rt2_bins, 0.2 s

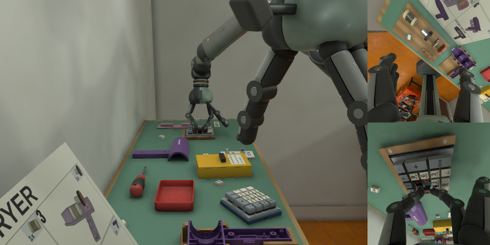R 33 -806 46, 18 19 -96, -74 67 0, 12, tips 0 -18 145, 23 97 134, 0 11 147, -23 97 134. L 607 66 303, 0 0 -100, 0 -100 0, 126, tips 0 76 145, 23 -74 147, 0 -74 147, -23 -74 147. Base. Camera 877 251 407, -57 -78 -25, -81 59 -2

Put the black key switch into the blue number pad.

0 128 128 128 128 128 128 237 128 128 128 128 128 128 128 128 128 128 128 128 128 128 128 128 128 128 0 128 128 128 128 128 128 128 128 128 128 128 128 128 128 128
